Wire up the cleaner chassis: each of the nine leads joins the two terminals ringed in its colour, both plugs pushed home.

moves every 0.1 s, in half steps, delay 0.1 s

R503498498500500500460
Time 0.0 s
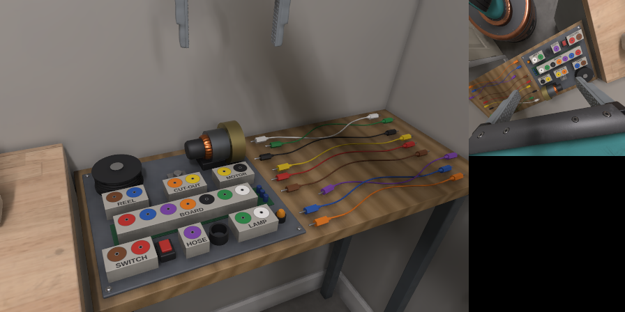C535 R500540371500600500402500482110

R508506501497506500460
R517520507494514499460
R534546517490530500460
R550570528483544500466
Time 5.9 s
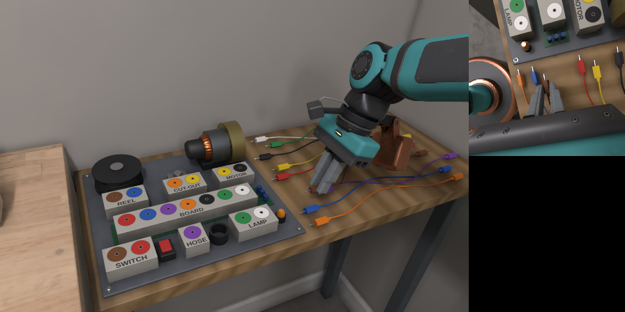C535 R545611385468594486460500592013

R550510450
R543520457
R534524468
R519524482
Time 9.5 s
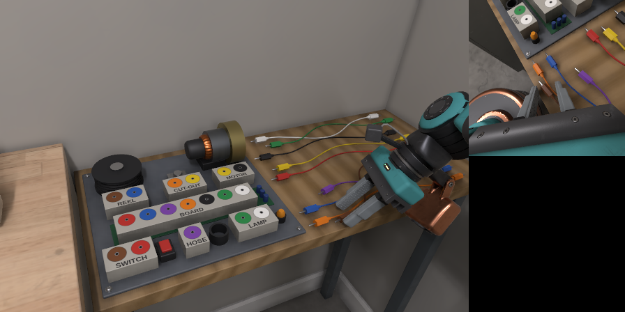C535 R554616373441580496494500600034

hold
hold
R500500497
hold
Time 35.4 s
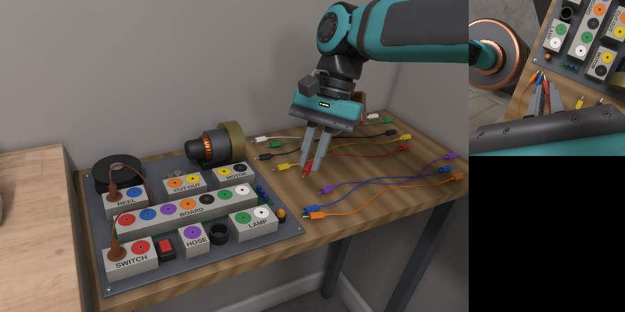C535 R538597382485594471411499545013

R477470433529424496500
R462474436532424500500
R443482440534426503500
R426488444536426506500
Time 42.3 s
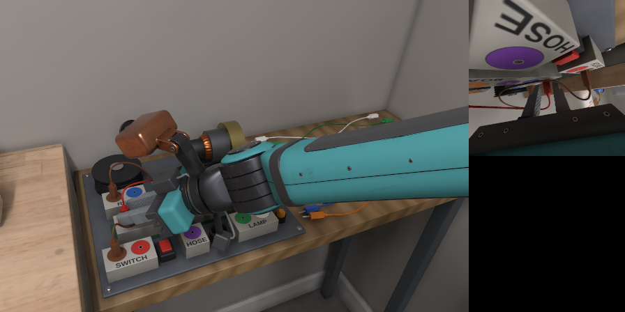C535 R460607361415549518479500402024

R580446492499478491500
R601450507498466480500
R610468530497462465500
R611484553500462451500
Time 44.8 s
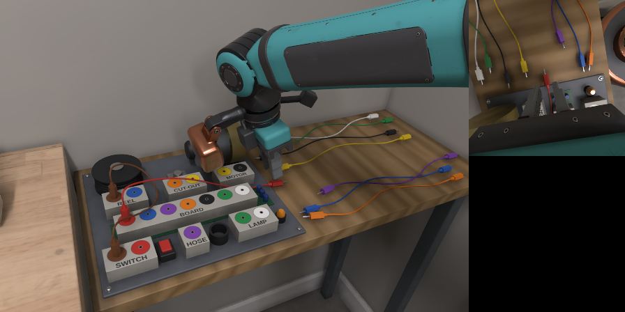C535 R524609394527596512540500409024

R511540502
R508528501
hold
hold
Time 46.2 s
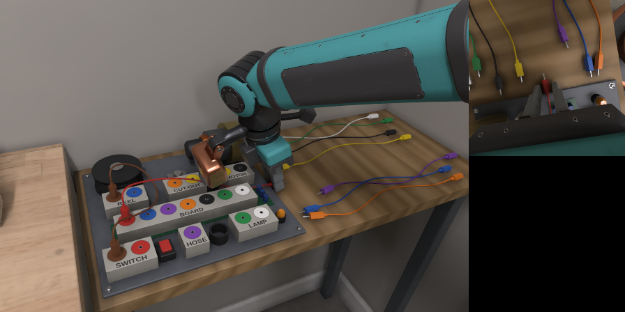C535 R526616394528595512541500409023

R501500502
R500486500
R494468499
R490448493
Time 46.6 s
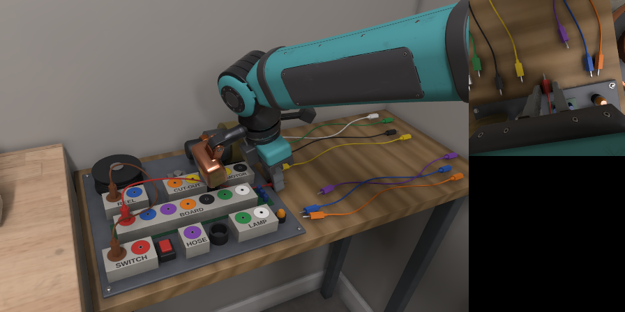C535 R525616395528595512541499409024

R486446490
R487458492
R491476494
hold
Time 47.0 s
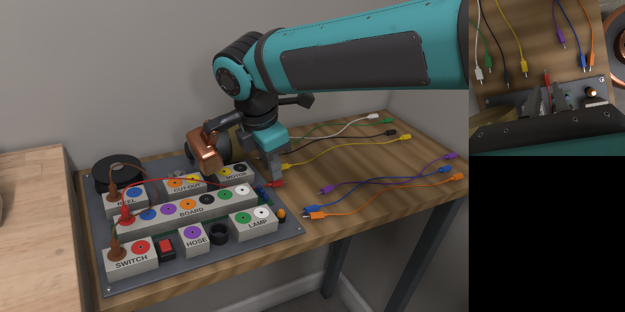C535 R523608393528595513541500409024

hold
hold
R508512501500500503500
R515528504497500507500
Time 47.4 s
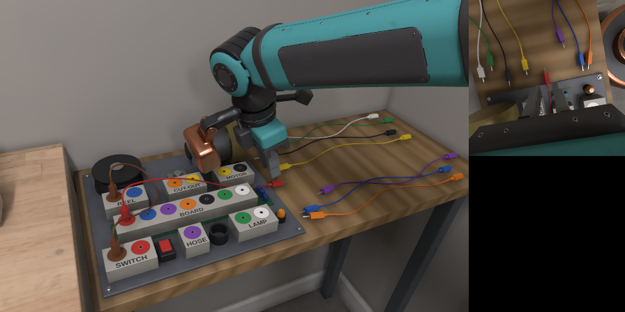C535 R522607393528595512541500409024

R521544505
R519548506
R514540502
R508526501
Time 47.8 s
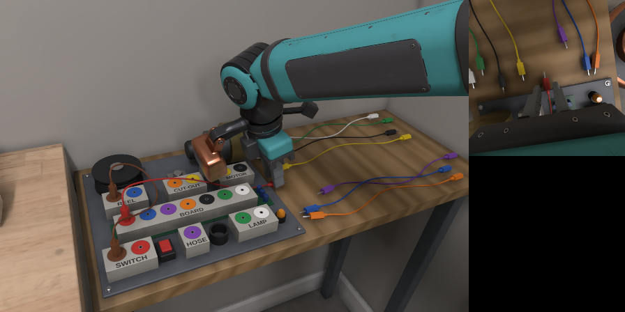C535 R525616394526596511541500409024

hold
R503502500
hold
R502498499500500500477
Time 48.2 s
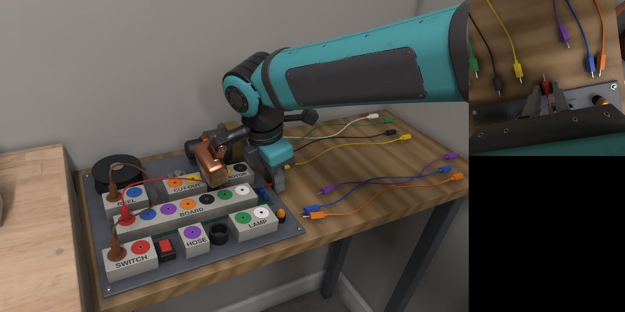C535 R526617394526596511541500409024

hold
hold
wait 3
R500476497498500504500
R497452495495500511500
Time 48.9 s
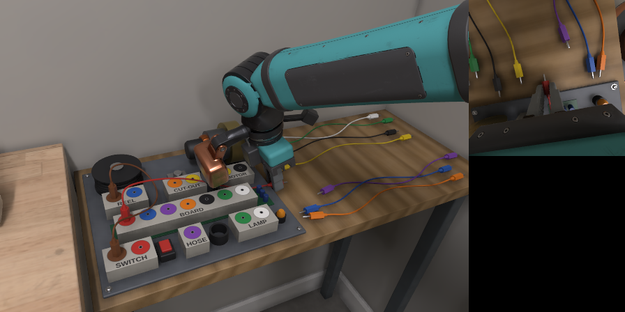C535 R526617394526596511541500409012

R488418486489504530500
R478400476480508548500
R466402463475514565500
R452418450472516571500
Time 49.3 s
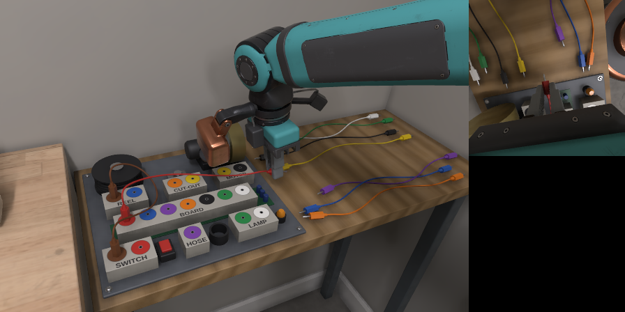C535 R524606393512599505539500408012

R435444436473520576500
R421464424476522576500
R409480410478526577500
R403488402483530576500
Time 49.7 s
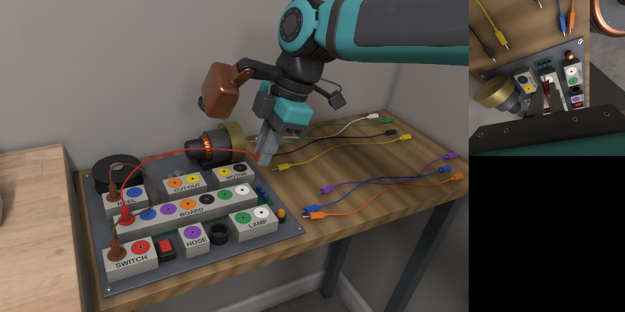C535 R513595383468594491529500404012

R397490397486532574500
R396488395490536569500
R395490398494536561500
R397492404498536553500
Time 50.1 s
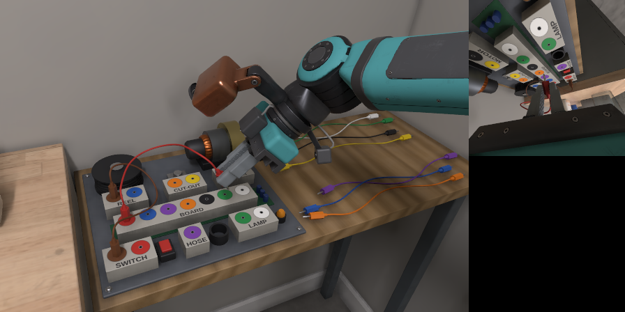C535 R493592363427568495508500400012

R403508419500530544500
R412524435500522534500
R427538456500512524500
R442540470502504516500
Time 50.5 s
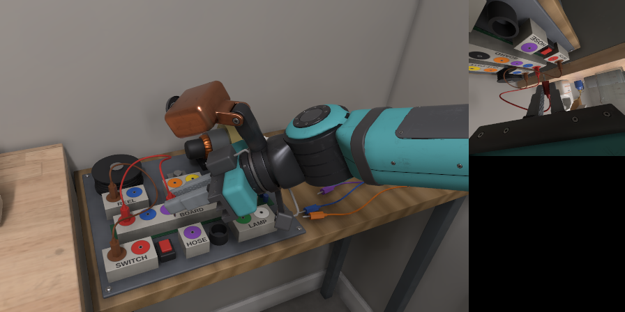C535 R476594350412547508490500400012

R457536481
R471532486501500504500
R481524491
R491516494
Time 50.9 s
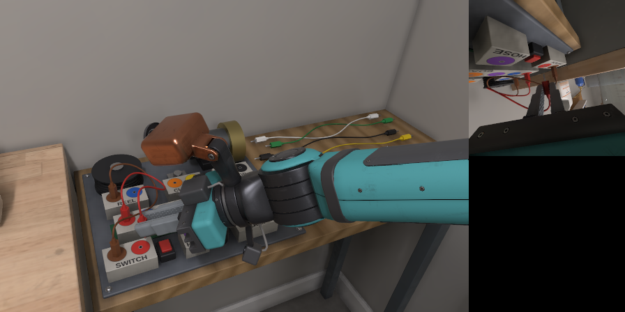C535 R469600347410542509490500401012

R498508497
hold
hold
hold
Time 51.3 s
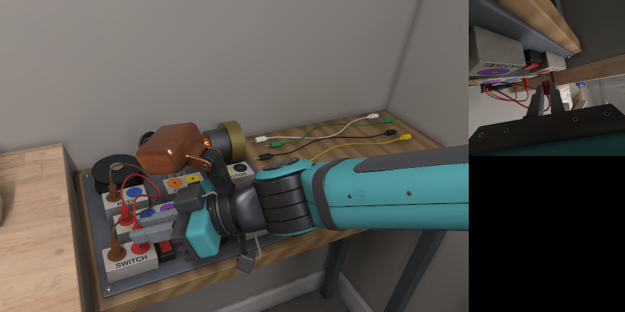C535 R468602347410542510489500401012

R502500499
R502502499
R502506499
R502508499
R502510499
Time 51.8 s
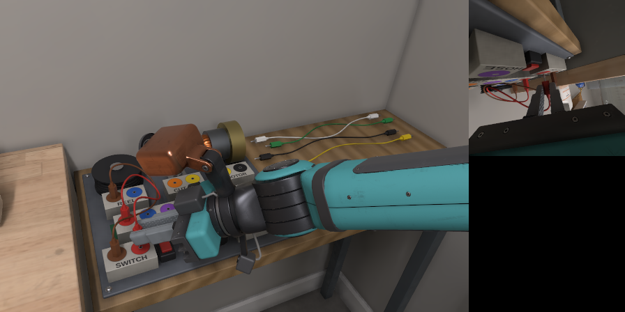C535 R468603347410542510489500401012

R502510499
hold
R502504499
hold
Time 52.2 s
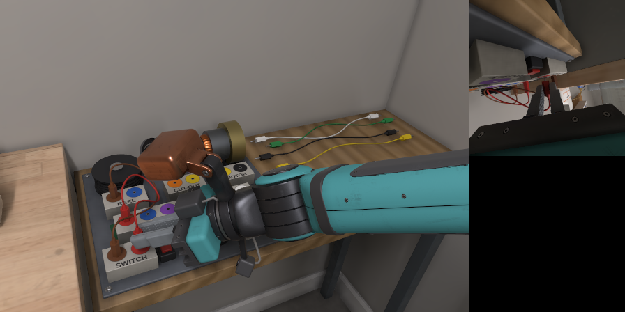C535 R468605347409541509489500401012

hold
hold
R502508499
R502516499
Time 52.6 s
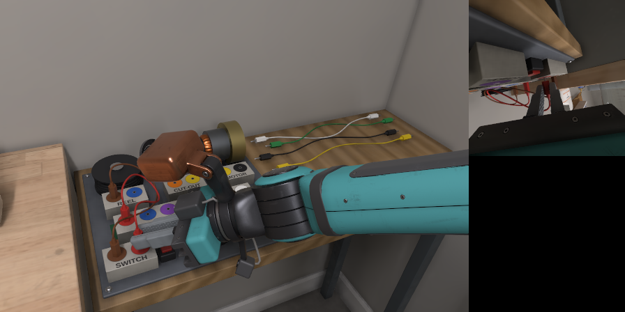C535 R468605347410542509489500401012

R502522499
R502524499
R502520499
R502518499
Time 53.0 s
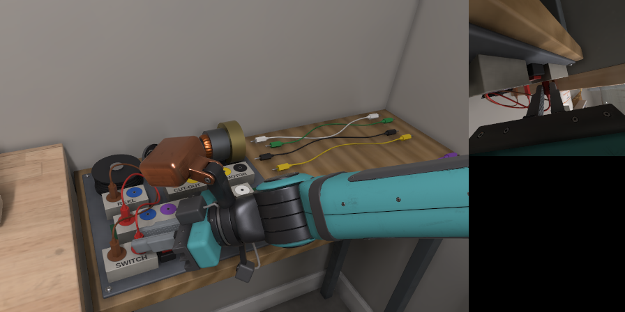C535 R468607347409540510490500401012

R502512499
R502504499
R502500499
R502496499
hold
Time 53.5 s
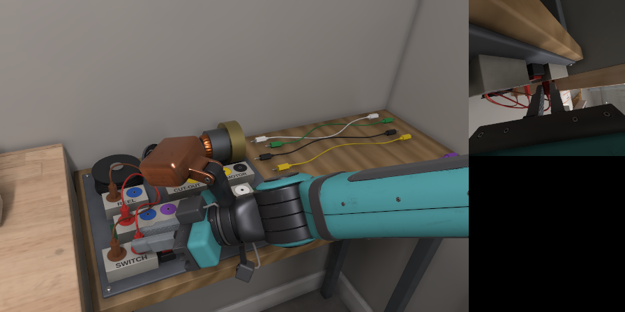C535 R468607347409541509490500401012

hold
hold
R502496499500500500512
hold
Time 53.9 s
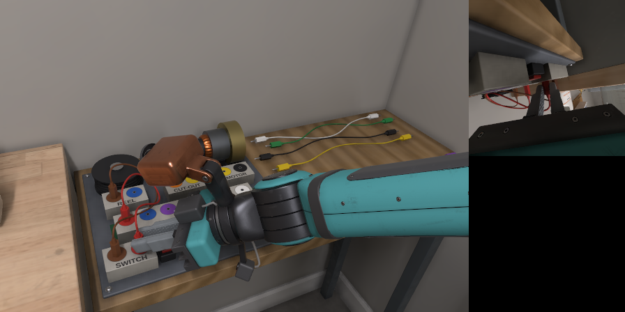C535 R468607347410542509490500401012

hold
hold
R510492497
R528480495500500497500
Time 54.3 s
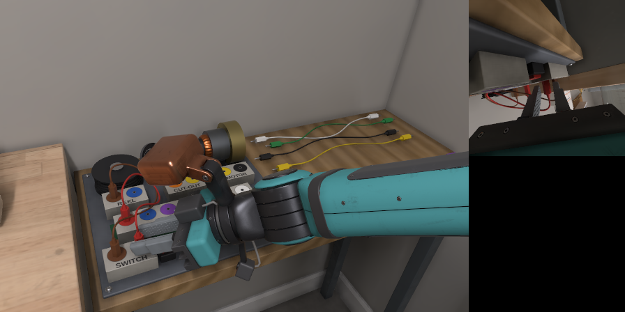C535 R468607347410542509490500401024

R549470492500502490500
R562464490498504477500
R569464490497506468500
R570466495495508462500
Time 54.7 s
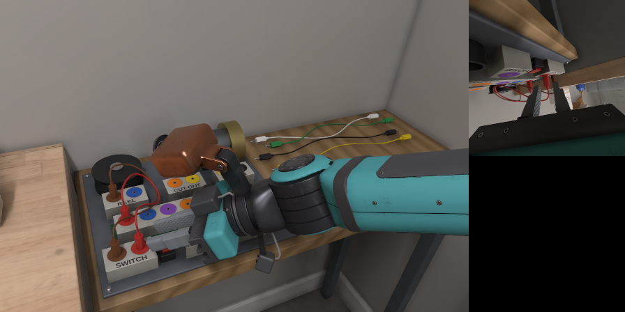C535 R476602346413549510488500401024

R566476500493514459500
R559484507492520457500
R556490509492524457500
R558492515489532456500
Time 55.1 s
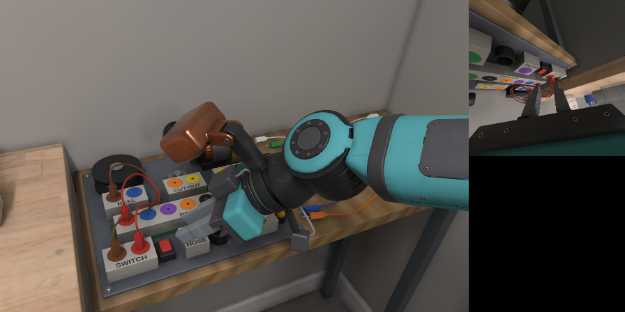C535 R487598346429569514480499402024

R562494522488542455500
R569496532484552453500
R574496538479558453500
R578496540473564455500
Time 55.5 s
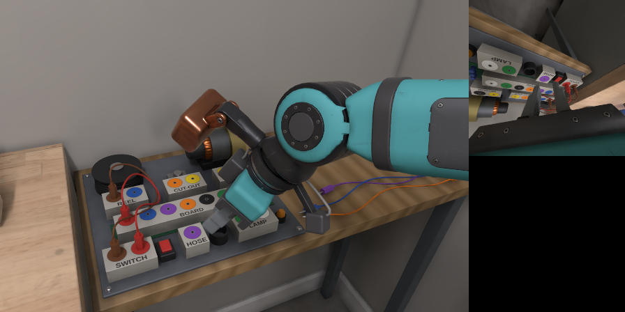C535 R498598350454586521456499410024

R576496542470566458500
R576498542467568460500
R575500543463568465500
R575500543459570470500
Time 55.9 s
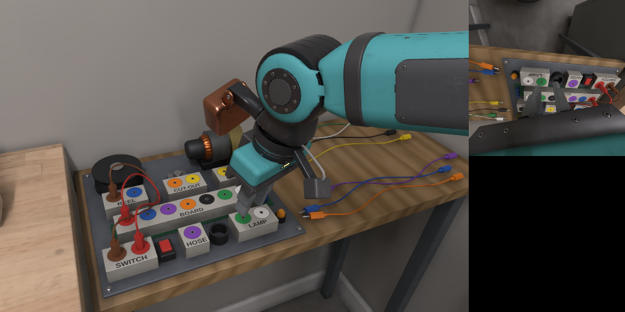C535 R513597359488598514421499439024

R572500542458570476500
R571502541457572481500
R567502539458572486500
R565502537460572492500
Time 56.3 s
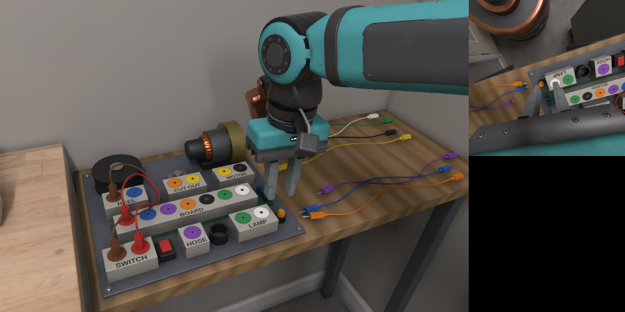C535 R524597365501600494404499473024

R563504536460574496500
R559504534462576502500
R555506532466576504500
R550506528471578508500
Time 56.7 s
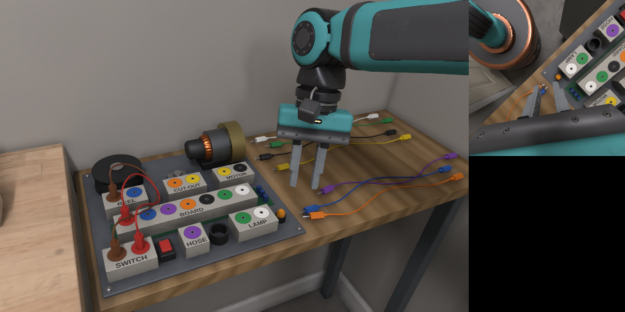C535 R534598372494595471402499519024

R546508526479578508500
R541510523483580510500
R535514522487582509500
R530520518490578510500
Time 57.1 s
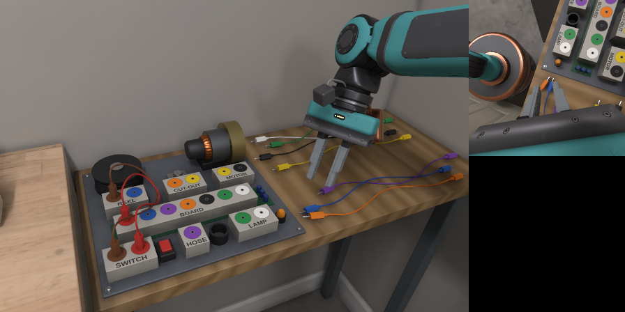C535 R542600377473590466422500563024

R526524516494570509500
R521528512496554508500
R513528508498536504500
R508522504498518501500
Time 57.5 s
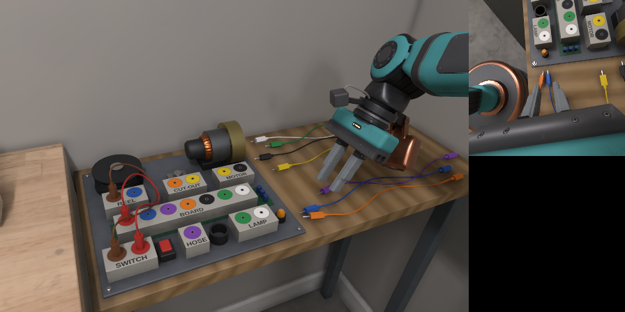C535 R546605380456587477453500588024

R503514500500508500500
R502504499
hold
hold
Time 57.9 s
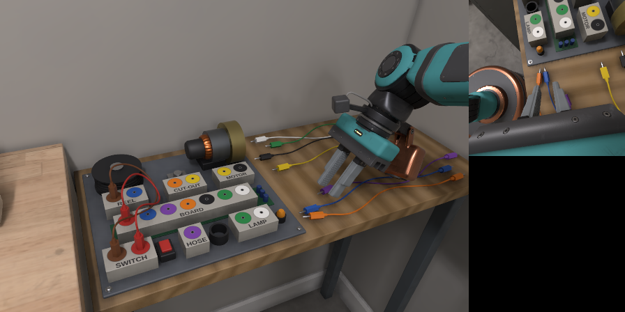C535 R547607380454586479459500591024

hold
hold
hold
R499498498
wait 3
R502502499504500492488
R503508500507500485500
R503520500511500477500
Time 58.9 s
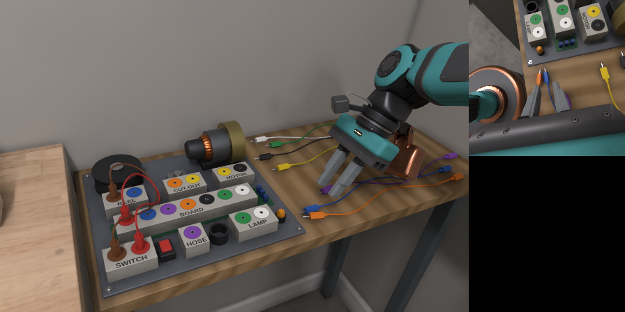C535 R547608380456588480458500591013

R506532501511500475500
R504540499511500480500
R504540499
R502532499
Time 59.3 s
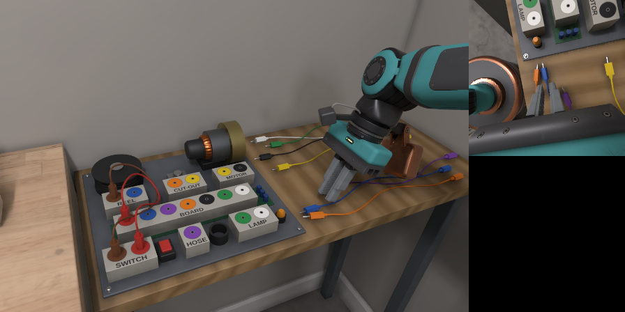C535 R547612381467593485458500591012

R500520500
hold
R500502497
hold
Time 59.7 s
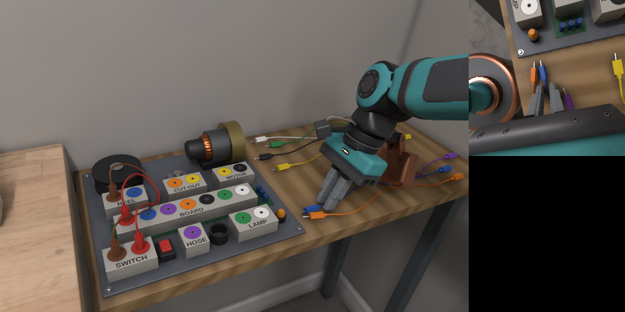C535 R547617381469594486458500591012

R500498497500500500488
hold
hold
hold
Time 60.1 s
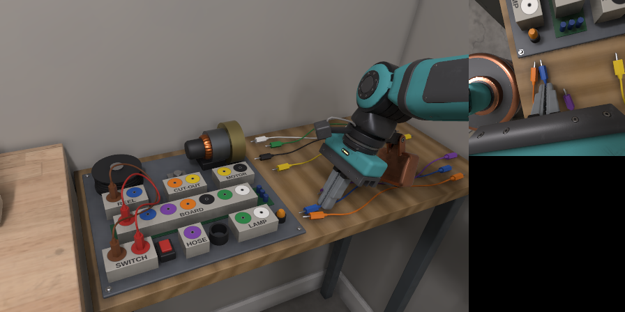C535 R547617381469594486458500591002

hold
hold
R500488500
R497476502
R485468510
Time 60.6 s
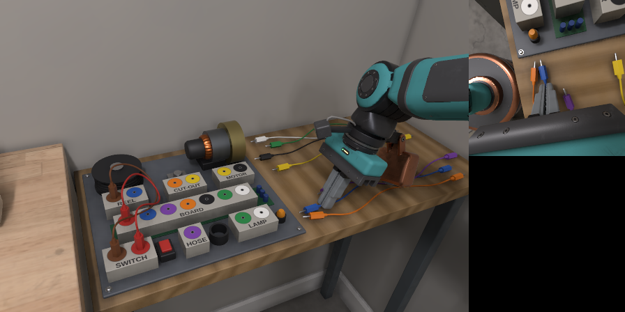C535 R547616381469594486458500591002

R471470518
R469492519
R476516515
R487526506
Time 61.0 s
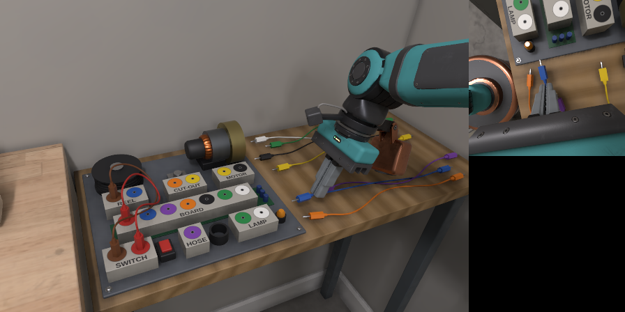C535 R543613384469594486458500591002

R494524502
hold
R502504499500502500510
hold
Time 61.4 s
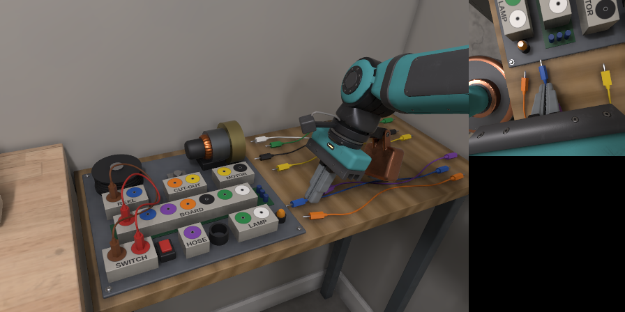C535 R542617384469594486458500591002

R502498499
hold
R500496497
R500488497
R500478497500500503500
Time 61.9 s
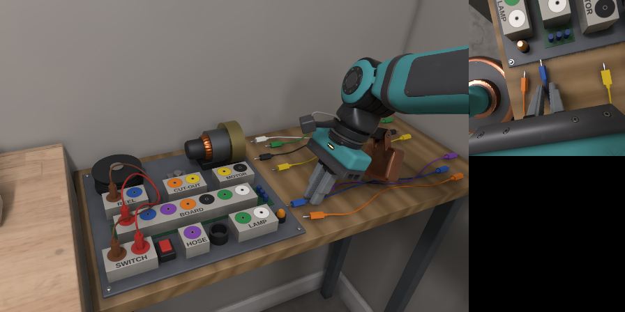C535 R542617384469594486459500591012

R499462498496500508500
R496452498493500515512
R493454497491498519500
R492466496492500520500
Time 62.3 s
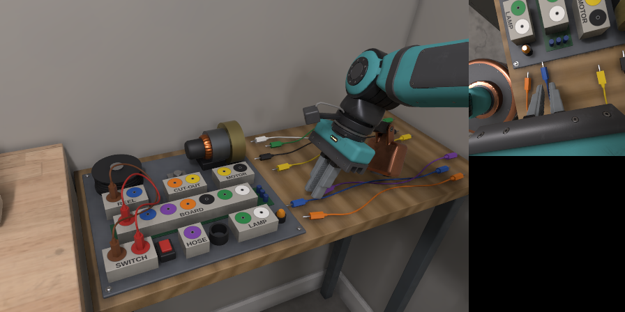C535 R542612384465592484459500591013

R494480495493500517500
R497488495495500513500
hold
hold
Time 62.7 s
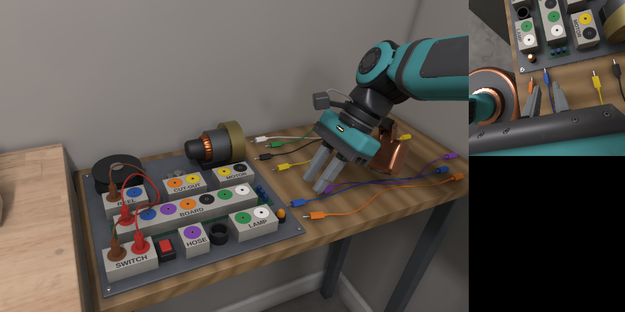C535 R540608384455587480459500591024

hold
R499500498500510500514
R498500497498520501500
R495502493500532503500
